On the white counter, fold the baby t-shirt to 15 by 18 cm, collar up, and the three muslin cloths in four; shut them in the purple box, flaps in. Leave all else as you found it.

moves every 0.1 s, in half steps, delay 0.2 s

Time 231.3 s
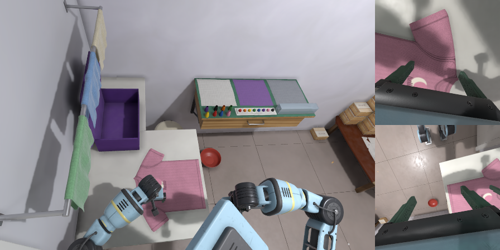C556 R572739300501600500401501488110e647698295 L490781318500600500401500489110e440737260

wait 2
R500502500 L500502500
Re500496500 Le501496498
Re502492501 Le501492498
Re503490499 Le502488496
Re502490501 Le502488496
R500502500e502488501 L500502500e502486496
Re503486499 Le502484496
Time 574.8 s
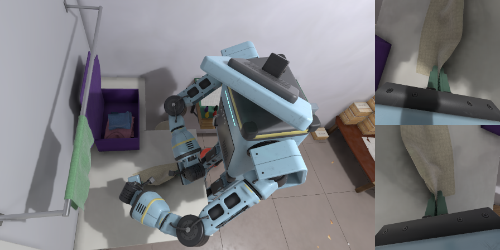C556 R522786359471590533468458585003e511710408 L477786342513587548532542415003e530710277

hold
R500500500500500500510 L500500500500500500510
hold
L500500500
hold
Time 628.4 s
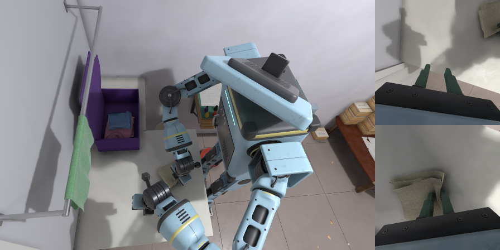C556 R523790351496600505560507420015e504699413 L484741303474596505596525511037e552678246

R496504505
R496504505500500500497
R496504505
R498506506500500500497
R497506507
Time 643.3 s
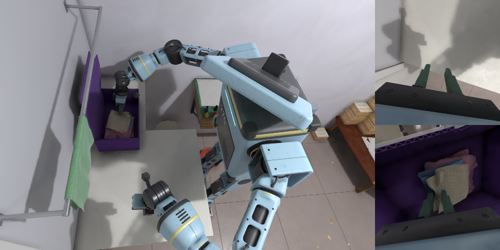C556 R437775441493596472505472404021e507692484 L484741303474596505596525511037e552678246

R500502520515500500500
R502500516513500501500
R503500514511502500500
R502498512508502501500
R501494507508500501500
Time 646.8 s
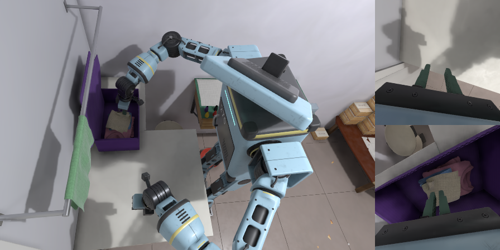C556 R445763431490599501491500400009e503681481 L484741303474596505596525511037e552678246

R502534494499500497496
R502534494499500497500
R503532497
R502526496501500498500
R503522499501500498500
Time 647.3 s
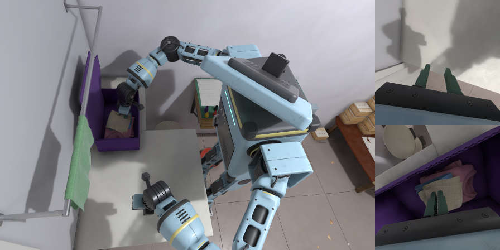C556 R446772430492600500490500400005e502686478 L484741303474596505596525511037e552678246

R504516502
R503510508
R502506516
R502504520
R504504521
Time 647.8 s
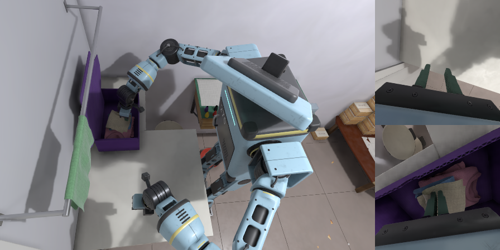C556 R447775431493600501490500400005e502688478 L484741303474596505596525511037e552678246

R504504521
R503504523
R501502522
R503504523
R505504524
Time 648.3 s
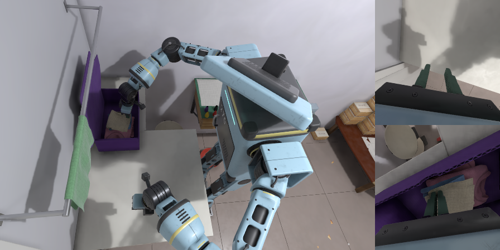C556 R448776437493600501490500400005e504688482 L484741303474596505596525511037e552678246

R505504524
R503502523
R501502522
R502502520
R501502518
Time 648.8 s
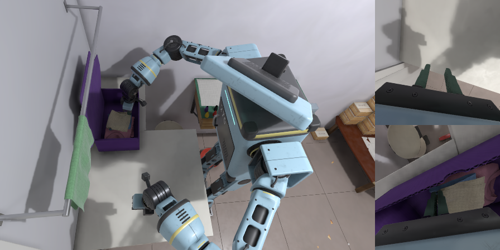C556 R448777444493600501490500400005e506688486 L484741303474596505596525511037e552678246

R501502513
R499498508500496500500
R498492506500492500504
R498482506501488503500
R498476506500484504500e505480513
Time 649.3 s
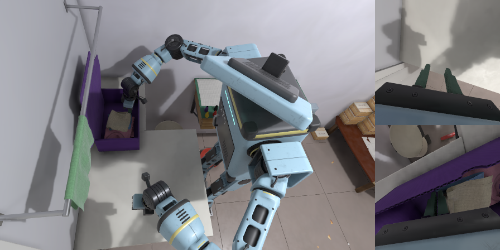C556 R448777447493600500493500400007e507687488 L484741303474596505596525511037e552678246

R498472506499482506500
R497468503499482506503
R497466503500484504500
R496464505500488504503
R496466505500494504500
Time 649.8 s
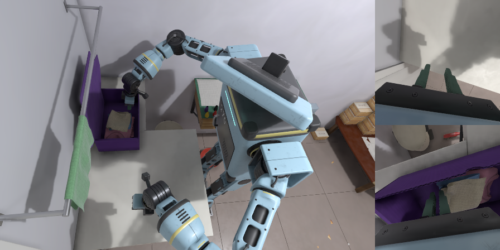C556 R448769448488599499509500400010e509682492 L484741303474596505596525511037e552678246

R493468506499498506500
R491466505
R491466505498500504505
R489462506498500504500
R488462508500500504500
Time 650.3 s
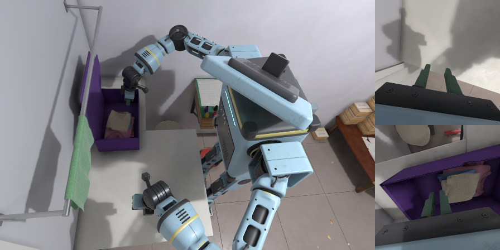C556 R446760449483599498512500401018e511678496 L484741303474596505596525511037e552678246

R486460507500500504500
R486460507500500504500
R489472506
R495490502499502502503
hold
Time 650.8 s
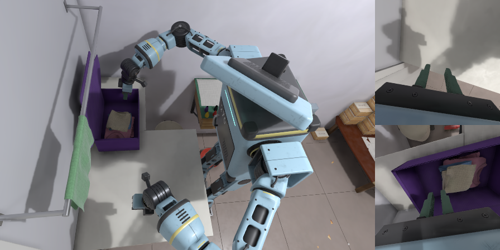C556 R443750451480598498512500401018e513675497 L484741303474596505596525511037e552678246

R500500500500500500500
hold
R500500500
hold
hold
hold
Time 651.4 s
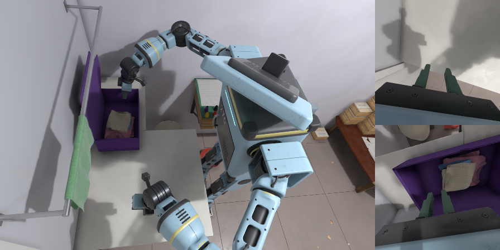C556 R442750451479598498512500401021e513675497 L484741303474596505596525511037e552678246

R509478489502506505503 L499492497501500503500
R518456477503512508504 L499482497500500504500
R524444469502516510500e505468504 L500474496500500504500
R522446468501516507503 L501474494500500504500
R521446467499516506500 L500472496500502504500
R520446465499516506500 L500470496500502504500
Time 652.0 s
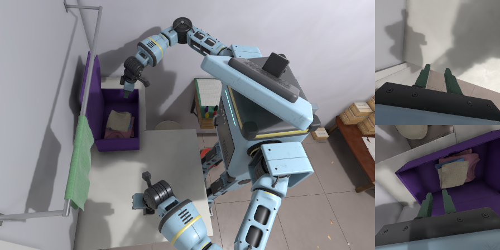C556 R447739446473596502501502400028e514669499 L484736302471595506595528512037e554677245

R520444463498516506500 L498466495502500505500
R519442460496516505503 L499464493502500505500
R518442458492518503500 L501462494500500504500
R517440455489520500500 L498456495499500506500
R518438453484520497500 L496450494499500506500
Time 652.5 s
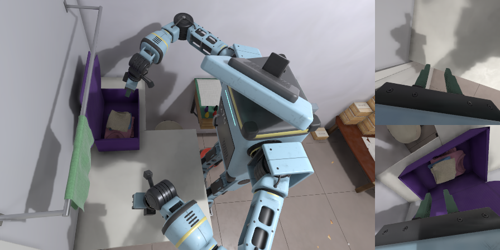C556 R452724436469595504485499401031e513663497 L483727300467594507594533511037e557674243

R520436448480520496500 L497444492501500507500
R519434445476522496500e495472487 L499440493501500507500
R518434443474524495503 L497436492501502509500e511476496
R519434441470524494500 L497434492499502508500
R520432439468522493500 L497430492501500509500
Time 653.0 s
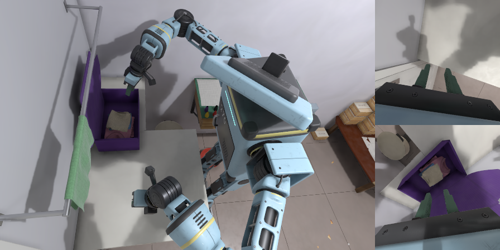C556 R458707422471595491465481408034e511657494 L483712299460591507591539511037e560669242

R518432438468522493500 L495428491501500509500
R516434437470524494500 L495428491501500509500
R516434437469524495500 L495430491499500506500
R515436439471522496500e499478487 L493430491499500506500
R515438441473520497500e497474481 L492430492501500509500
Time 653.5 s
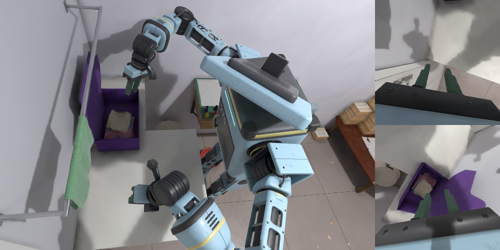C556 R463688405473592471445460427034e510652490 L482693296453588507588546510037e562664241

R513436440475520498503 L493430491501500509500
R509444443481520498500 L493440491499500506500
R507440444484520502500 L491436490499502506500
R503442447488518503500 L491438490499502506500
R502442449489518504500 L489440491501500507500
